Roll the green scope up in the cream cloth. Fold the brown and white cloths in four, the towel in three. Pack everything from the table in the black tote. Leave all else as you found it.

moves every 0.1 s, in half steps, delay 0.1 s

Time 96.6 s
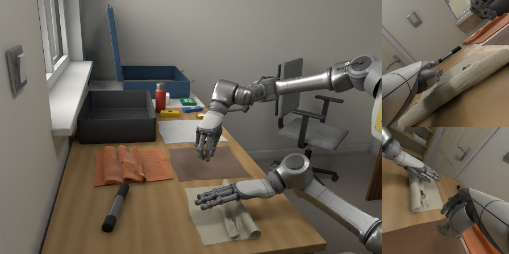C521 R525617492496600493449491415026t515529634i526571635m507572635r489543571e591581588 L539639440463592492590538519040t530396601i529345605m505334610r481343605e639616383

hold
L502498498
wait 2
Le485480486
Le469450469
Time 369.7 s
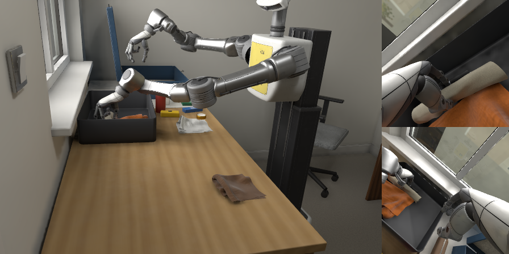C521 R438568659500600500406500466039t514523634i526578635m507578635r489543571e504551739 L414627584496600498596505527029t514476635i526432636m507431635r489453560e519577547

L510506499t504464489
L510506501t504464489
L510508501t504464489
L508508501t504464489
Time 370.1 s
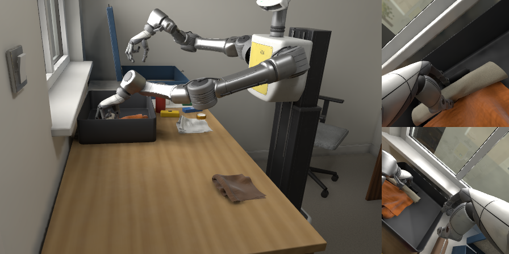C521 R438567659500600500406500466039t514523634i526578635m507578635r489543571e504551739 L415629584496600499596505527029t514476635i526432636m507431635r489453560e520578545

L506508499t504464489
L506510499t504464489
L502498498t504464489
Lt504464489
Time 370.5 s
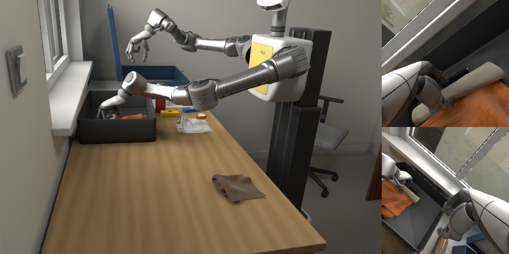C521 R438567659500600500406500466039t514523634i526578635m507578635r489543571e504551739 L416630585495600498596506527029t514476635i526432636m507431635r489453560e520579545

Lt504464489
L502496498t504464489
Lt504464489
Lt504464489
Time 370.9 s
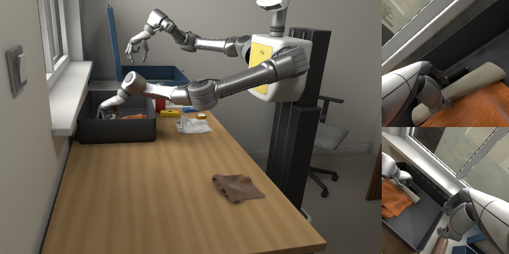C521 R438568659500600500406500466039t514523634i526578635m507578635r489543571e504551739 L416630585495600499596505527029t514476635i526432636m507431635r489453560e520579545

Lt504464489
Lt503470492i498513496m499511496r500501502
Lt502482496i499505498m500505498r500501505
L506496499t501494499i499495499m500496500r500503509
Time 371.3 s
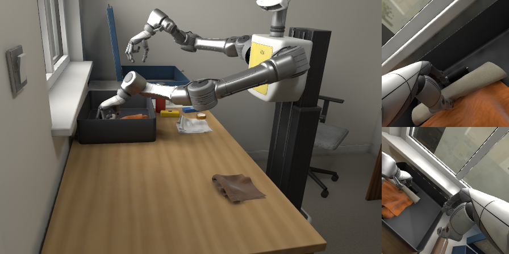C521 R438567659500600500406500466039t514523634i526578635m507578635r489543571e504551739 L416630585496600499596505527029t514476635i526432636m507431635r489453561e520578545

Lt501493499i499498499m500499499r500501506
L506496499t501496499i499496499m500497499r500501505
Lr500501503
Lt500500499i500495499m499496499
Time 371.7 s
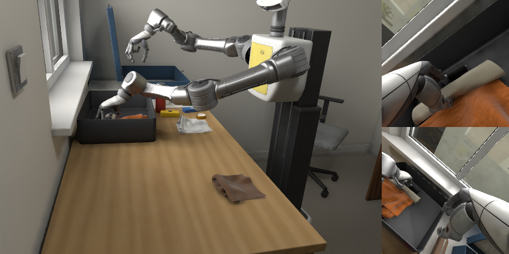C521 R438567659500600500406500466039t514523634i526578635m507578635r489543571e504551739 L416630585496600499596505527031t515474634i526427635m507426635r489456569e520579545

L504496498t499506500i500493500m499494500
hold
L504498498i500498501m500498501
hold
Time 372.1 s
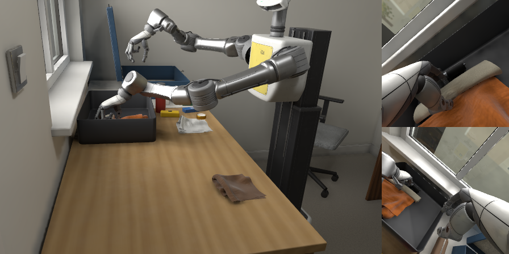C521 R438567659500600500406500466039t514523634i526578635m507578635r489543571e504551739 L417629585496600499596505527041t514477634i525420635m506420635r489457571e520579545

hold
hold
hold
L504486498
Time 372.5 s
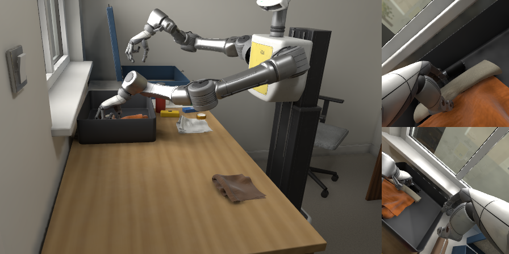C521 R438567659500600500406500466039t514523634i526578635m507578635r489543571e504551739 L417629585496600499596505527042t514478634i525419636m506420636r489457571e520579545

L504476498t500501500m500499500
L502464498
L502458500t500501500i500499500
L504452500502500498500t500502500m500499500
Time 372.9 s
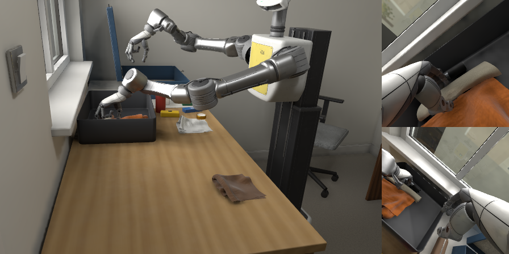C521 R438567659500600500406500466039t514523634i526578635m507578635r489543571e504551739 L417625585495600499596505527043t514479634i525420636m506419636r489457571e520577544

L506450499502502498500
L509450495i500499500
L513452493500504498500t500501500i500499500m500499500
L517454492500506498500i500499500e498474482
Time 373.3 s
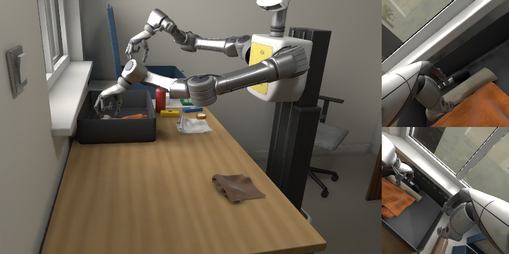C521 R438568659500600500406500466039t514523634i526578635m507578635r489543571e504551739 L417616585496600500596504526046t514480634i525419636m506418636r489457571e519573542

L519454492500508498500t500501500i500499500
L523456488500508498500m500499500
L525458486500508498500t500501500i500499500
L525464486500508500500
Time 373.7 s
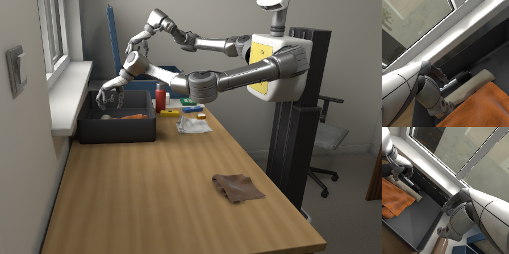C521 R438567659500600500406500466039t514523634i526578635m507578635r489543571e504551739 L421607583497600500598503522047t513481634i526417636m506417636r489457571e520568536

L523470488500508500500
L519478492500508498500
L513484491500506498500
L509492495
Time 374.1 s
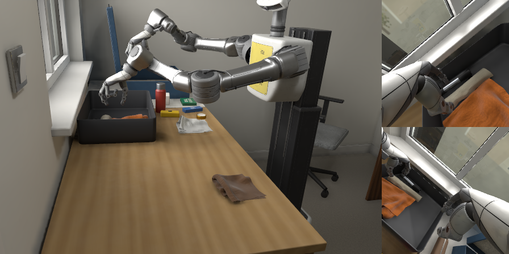C521 R438567659500600500406500466039t514523634i526578635m507578635r489543571e504551739 L425601581497600500599503516049t513482634i526417636m506417636r489457571e522566530

hold
hold
hold
L520494486500504500500i500501500
L537490472500508500500
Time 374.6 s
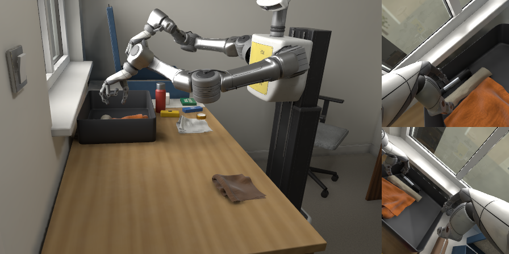C521 R438568659500600500406500466039t514523634i526578635m507578635r489543571e504551739 L426600580498600500599502515049t513482634i526417636m506417636r489457571e522566529

L553486455500512500500
L564486448502516498500i500499500e540498426
L570486443502518498500i500499500
L574488439500520498500
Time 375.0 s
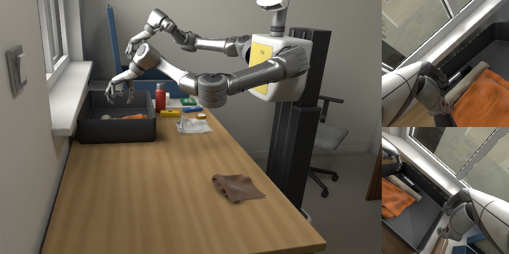C521 R438567659500600500406500466039t514523634i526578635m507578635r489543571e504551739 L435598573498600500600502507048t513482634i526417636m506417636r489457571e528567517

L574488439500520498500
L577490437500520496500
L575490437500522496500
L575494437500522498500
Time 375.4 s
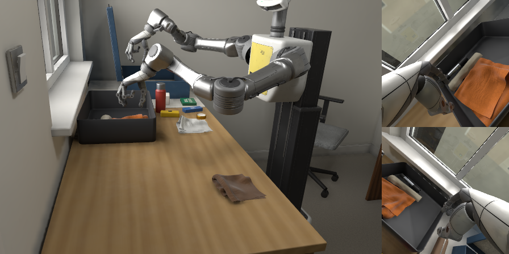C521 R438567659500600500406500466039t514523634i526578635m507578635r489543571e504551739 L450596561498600500600502493049t513482634i526417636m506417636r489457571e541566500

L575496437500522498500
L577496437500522498500
L577496437500524498500e584476442
L575498437500524498500e586470446
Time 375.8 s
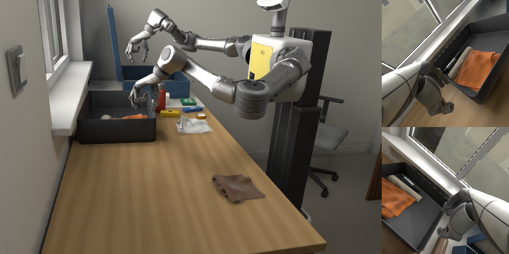C521 R438567659500600500406500466039t514523634i526578635m507578635r489543571e504551739 L465595548499600500597501477049t513482634i526417636m506417636r489457571e558565486

L575500437500524498500
L575502437500524498500
L575504437502524498500
L575506437502526498500
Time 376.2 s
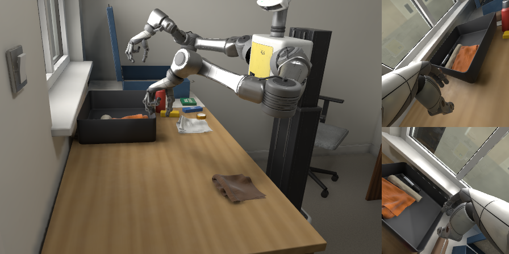C521 R438567659500600500406500466039t514523634i526578635m507578635r489543571e504551739 L480595535499600500592501461049t513482634i526417636m506417636r489457571e577558476

L574506439500526498500
L572506439500526498500
L573510437500526498500
L573510437500526500500
